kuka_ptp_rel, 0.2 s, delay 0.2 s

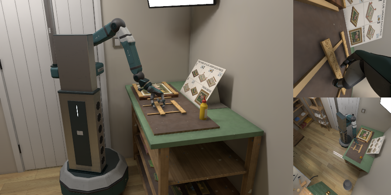R joints 106 55 107 -31 -50, -125 -573 35, -54 -21 -81, 36 -93 0, 28, tips 15 17 124, 15 76 126, 6 43 74. Torso joints 691. Base. Camera -1482 -783 562, 93 20 -32, 20 -98 -1

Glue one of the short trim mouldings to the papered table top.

GRIP(23.5)
SET_thumb({thumb_x -0.3, thumb_y 4.7, thumb_z 0.0})
SET_index({index_x 0.0, index_y -6.1, index_z 0.0})
